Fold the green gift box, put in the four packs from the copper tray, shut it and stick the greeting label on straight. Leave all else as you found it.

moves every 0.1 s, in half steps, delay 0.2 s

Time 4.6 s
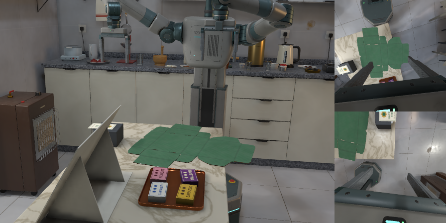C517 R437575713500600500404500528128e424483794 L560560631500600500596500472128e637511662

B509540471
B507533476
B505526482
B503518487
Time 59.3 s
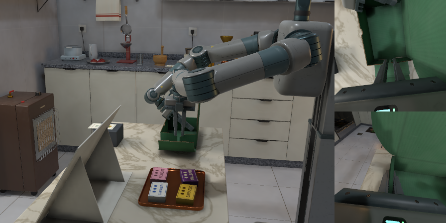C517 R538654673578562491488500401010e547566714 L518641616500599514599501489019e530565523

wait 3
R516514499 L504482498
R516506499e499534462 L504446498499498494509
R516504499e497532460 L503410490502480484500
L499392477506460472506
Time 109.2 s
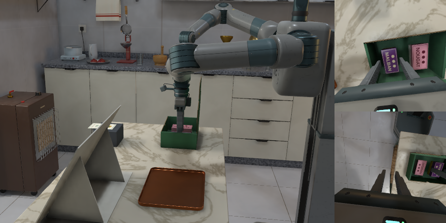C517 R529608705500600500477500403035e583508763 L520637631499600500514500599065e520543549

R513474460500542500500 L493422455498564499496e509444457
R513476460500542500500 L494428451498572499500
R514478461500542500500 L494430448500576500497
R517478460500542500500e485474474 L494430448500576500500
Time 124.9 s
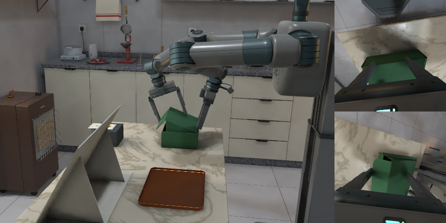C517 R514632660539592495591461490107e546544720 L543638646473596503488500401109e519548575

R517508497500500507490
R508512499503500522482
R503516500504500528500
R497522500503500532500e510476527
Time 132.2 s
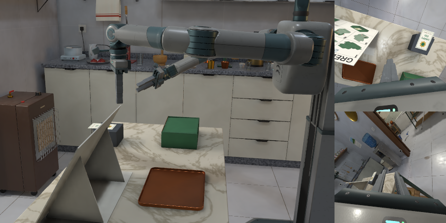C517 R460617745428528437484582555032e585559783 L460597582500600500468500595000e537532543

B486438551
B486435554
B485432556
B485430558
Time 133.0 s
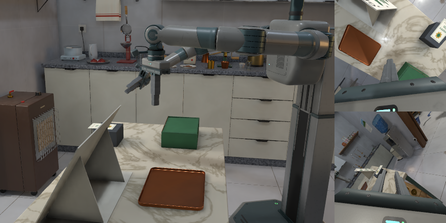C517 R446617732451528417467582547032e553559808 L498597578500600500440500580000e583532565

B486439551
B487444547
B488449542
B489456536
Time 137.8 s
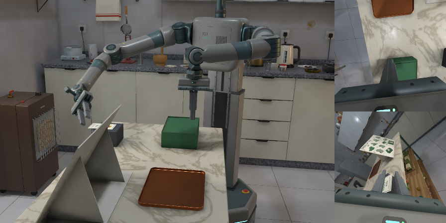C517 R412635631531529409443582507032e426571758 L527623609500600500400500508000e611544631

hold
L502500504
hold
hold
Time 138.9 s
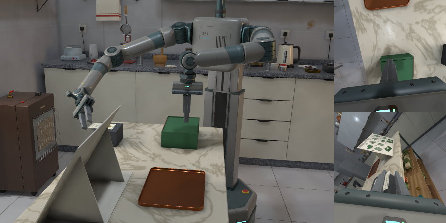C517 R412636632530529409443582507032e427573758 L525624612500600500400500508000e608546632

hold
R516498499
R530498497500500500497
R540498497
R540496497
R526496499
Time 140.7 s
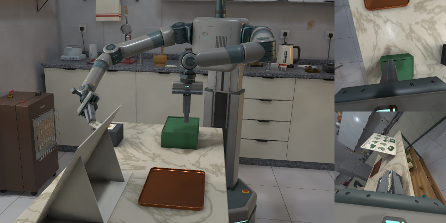C517 R418633631530529409443582507000e425570762 L525624612500600500400500508000e608546632

hold
hold
R506492502
R510464500
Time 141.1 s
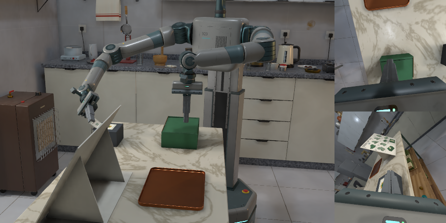C517 R418632631530529409443582507000e425570762 L525624612500600500400500508000e608546632

R513432500
R516408499
R512402501
R512430501
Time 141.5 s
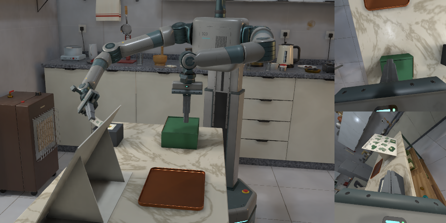C517 R420624631530529409443582507000e422564765 L525624612500600500400500508000e608546632

R506460502
hold
hold
hold
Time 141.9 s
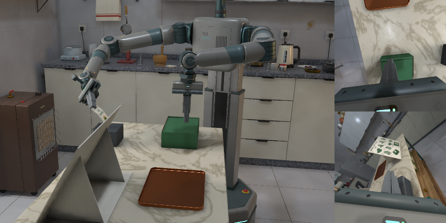C517 R421615631530529409443582507000e421558767 L525624612500600500400500508000e608546632

hold
R549496504
R594496507
R630498512
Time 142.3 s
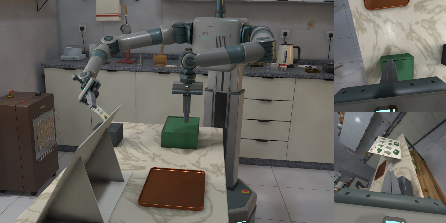C517 R422615631530529409443582507000e420558767 L525624612500600500400500508000e608546632

R639496513
R641496515
R641496515
R642498513
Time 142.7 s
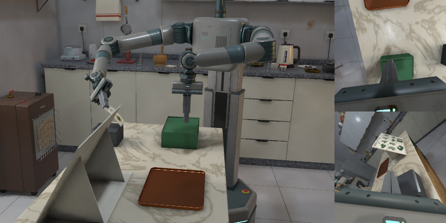C517 R444615632530529409443582508000e420562773 L525624612500600500400500508000e608546632

R644496514
R644496514
R641496515
R642496513
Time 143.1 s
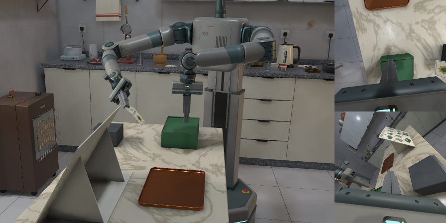C517 R464615634530529409443582508000e423573775 L525624612500600500400500508000e608546632

R642496513
R642496513e539572464
R639498513e543568459
R639500513
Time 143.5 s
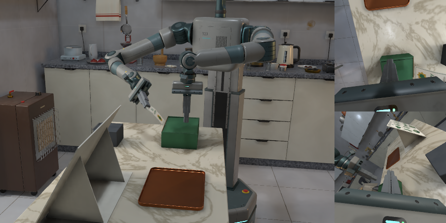C517 R490615637530529409443582508000e428585771 L525624612500600500400500508000e608546632

R632506513 L504498508
R593526512 L510498537
R546548509 L517498572
R500564507 L522496598
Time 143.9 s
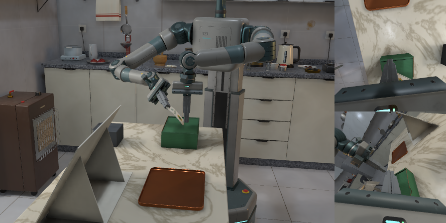C517 R512616639530529409443582507000e437597765 L526624613500600500400500508000e609546631

R478568506 L525494608
R475566507e507520525 L525496611
R483558503e510518517 L524496605e514494498
R493540502e508514509 L520498574
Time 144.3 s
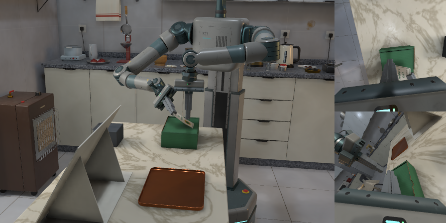C517 R510627639530529409443582507000e440603769 L529624630499600499400500508000e614546630

L512498541
L507498515
hold
hold
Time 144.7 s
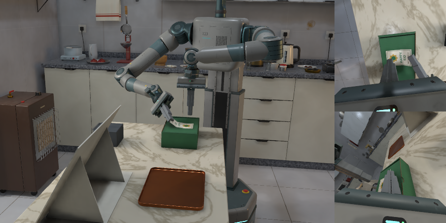C517 R509633640530529409443582507000e441605770 L531624639500600500400500508000e615545630

hold
hold
hold
L500498503
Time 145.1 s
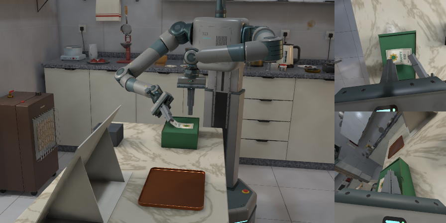C517 R509633639530529409443582507000e441605770 L531624639500600500400500508000e615545630

R502498501500498500500
hold
hold
hold
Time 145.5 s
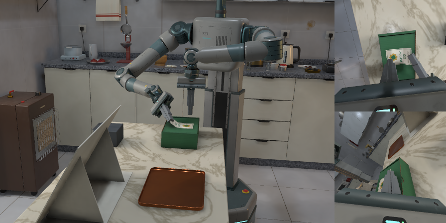C517 R509633639531529409443582507000e441605770 L531624639500600500400500508000e615545630

L503538502
L503576502
L503584502
L502562501
L502540501
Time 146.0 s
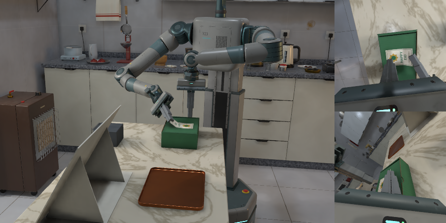C517 R509633639531529409443582507000e441605770 L531633640500600501400500508000e615551631

R503496502500500500512 L502528501
L502518501
R499492502 L502510501
R475478504
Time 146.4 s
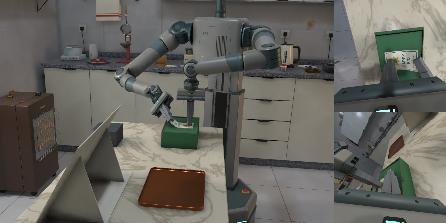C517 R509632640531529409443582507012e441605770 L531638640500600500400500508000e614554631

R454462511500500500509 L502508501
R462454541 L502494501
R484452575500500500515 L496480502
R502450598 L465476507
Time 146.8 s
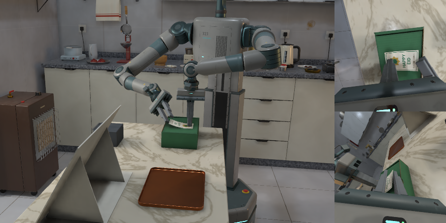C517 R505629641531529409443582507021e436600773 L531638640500600500400500508000e614554631

R506446609499500502514e471468580 L436480510
R504446610 L439498512
R500448602 L462516507
R502462571 L490524503
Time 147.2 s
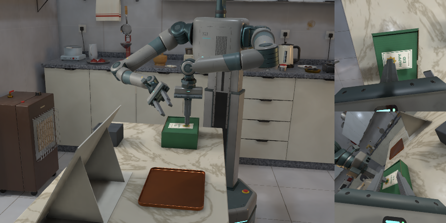C517 R504620656530529409443582507050e431595787 L525635640500600500400500508000e607553632

L502524501
R506492512
hold
L504494498
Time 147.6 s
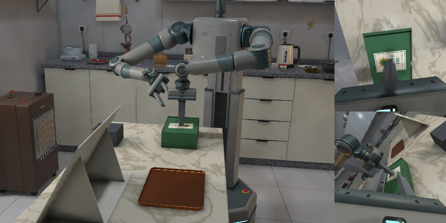C517 R504615668530529409443582507050e429592794 L522638641500600500400500508000e605555633

L497480500
L468474503
L437478508
L440498510
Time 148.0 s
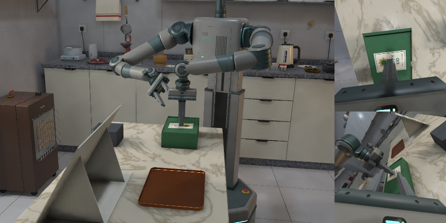C517 R504615667530529409443582507050e429592794 L520636641500600500400500508000e604554633

L464516508
L490526503
L503524500
L503516500
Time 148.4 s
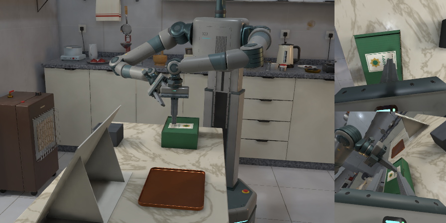C517 R504615668530529409443582507050e429592794 L512638642500600500400500508000e596555636

L503506500
L503480500
L503454500e501468496
L502450501
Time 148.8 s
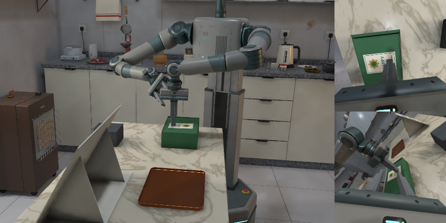C517 R504615668530529409443582507050e429592794 L512639642500600500400500508000e596556636

L503464502
hold
hold
hold
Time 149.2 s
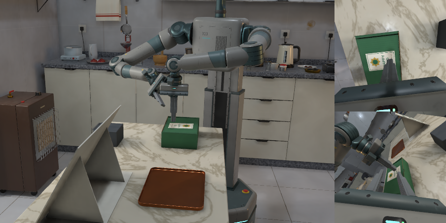C517 R504615668530529409443582507050e429591794 L512632642500600500400500508000e596551635

hold
hold
L506480462500500500518
L508462419500500500535
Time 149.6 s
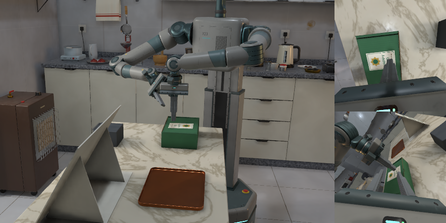C517 R504615668530529409443582507050e429591794 L512632642500600500400500508000e596551635

L510448383
L510446376500500500523
L511444374
L510444376499500502517
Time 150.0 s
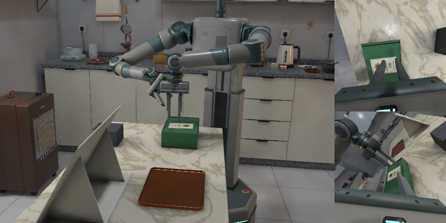C517 R504615668530529409443582507050e429591794 L513626626500600501400500508053e597547635

L510444376
L512446382
L509460417
L508478456
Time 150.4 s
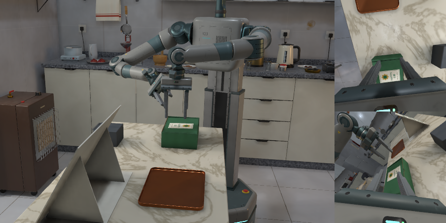C517 R504615668530529409443582507050e429591794 L514617605500600501400500508070e594543635

hold
hold
L502498501
hold
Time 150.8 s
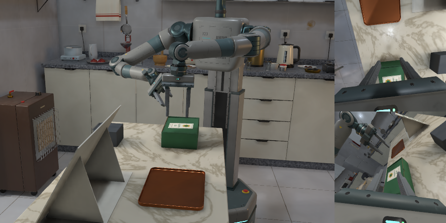C517 R504615668530529409443582507050e429591794 L515614599500600501400500508070e592542636

hold
hold
hold
hold
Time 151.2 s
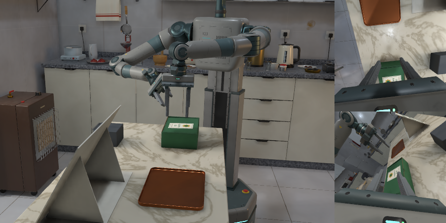C517 R504615668530529409443582507050e429591794 L515614599500600500400500508070e592542636

hold
hold
hold
hold
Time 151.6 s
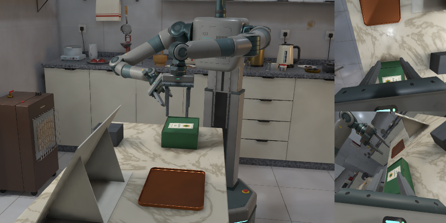C517 R504615668530529409443582507050e429591794 L515614599500600500400500508070e592542636

hold
hold
hold
hold
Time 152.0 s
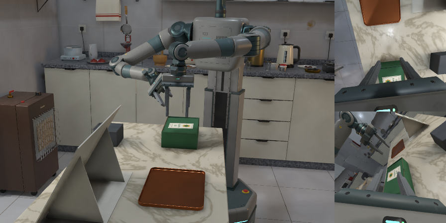C517 R504615668530529409443582507050e429591794 L515614599500600500400500508070e592542636

done
